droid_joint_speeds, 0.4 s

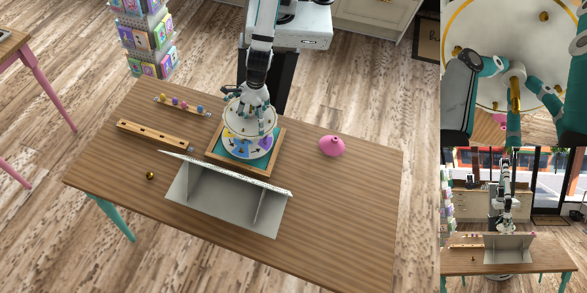R joints 8 18 129 -3 34 -141, 455 -60 189, -2 -3 -100, -71 70 0, 31, tips 0 -23 146, 101 -33 140, 14 20 147, -14 19 146, -89 -29 144. Torso joints 818. Base. Camera 1189 -73 1061, -55 -7 -83, -13 99 -1

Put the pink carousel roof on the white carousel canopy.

[-0.11, -0.36, 0.00, -0.06, 0.32, 0.10, 0.74, 0.000, -0.010, 0.000, 0.016, -0.005, -0.016, 0.005, 0.005, 0.000, -0.006, 0.007, 0.000, -0.043, -0.014, -0.027, 0.000, 0.000, 0.000, 0.000]
